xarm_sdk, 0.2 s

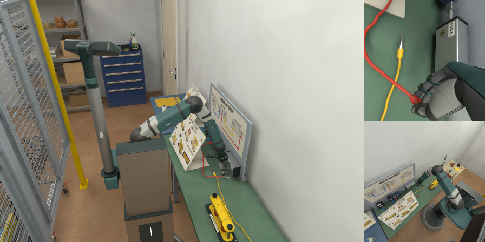R 58 -515 83, -49 7 -87, 66 -63 -42, 8, tips 15 32 125, 24 55 126, 6 55 125. Base. Camera -1068 7 1234, 84 -18 -52, -21 -98 0
arm.set_servo_cartesian([57.6, -514.9, 82.6, -154.5, 15.1, 53.6])
arm.set_gripper_position(74)
arm.move_thumb(15.0, 32.1, 125.0)
arm.move_index(24.4, 55.4, 125.5)
arm.move_middle(6.1, 55.4, 125.1)
base.move(0.0, 0.0, 0.0)

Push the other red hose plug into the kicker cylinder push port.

arm.set_servo_cartesian([71.2, -516.8, 84.6, -151.1, 13.6, 63.0])
arm.set_gripper_position(0)
arm.move_thumb(18.0, 58.0, 115.2)
arm.move_index(21.4, 43.5, 120.5)
arm.move_middle(5.5, 45.6, 120.2)
base.move(0.1, 0.0, 0.0)
